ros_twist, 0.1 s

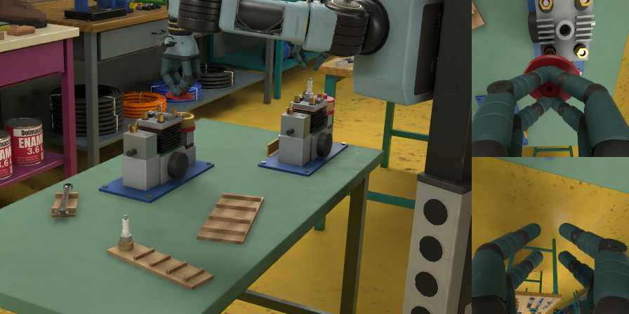R 548 -247 220, 16 -25 -95, 84 54 0, 19, tips 19 -18 131, 19 17 131, -19 17 131, -19 -17 131. L 523 267 220, -1 0 -100, 97 24 -1, 0, tips 20 1 129, 19 -5 130, -19 -3 129, -19 4 130. Base. Camera -837 1414 648, 67 -67 -32, -69 -72 3

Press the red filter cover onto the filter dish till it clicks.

right_twist: {linear: {x: 0.000, y: 0.000, z: 0.000}, angular: {x: 0.00, y: 0.00, z: 0.00}}
right_gripper: {position: 0.018}
right_thumb: {thumb_x: 0.000, thumb_y: 0.000, thumb_z: 0.000}
right_index: {index_x: 0.000, index_y: 0.000, index_z: 0.000}
right_middle: {middle_x: 0.000, middle_y: 0.000, middle_z: 0.000}
right_ring: {ring_x: 0.000, ring_y: 0.000, ring_z: 0.000}
left_twist: {linear: {x: 0.063, y: -0.058, z: -0.116}, angular: {x: 0.00, y: 0.00, z: 0.00}}
left_gripper: {position: 0.000}
left_thumb: {thumb_x: 0.000, thumb_y: 0.000, thumb_z: 0.000}
left_index: {index_x: 0.000, index_y: 0.000, index_z: 0.000}
left_middle: {middle_x: 0.000, middle_y: 0.000, middle_z: 0.000}
left_ring: {ring_x: 0.000, ring_y: 0.000, ring_z: 0.000}
cmd_vel: {linear: {x: 0.000, y: 0.000}, angular: {z: 0.00}}
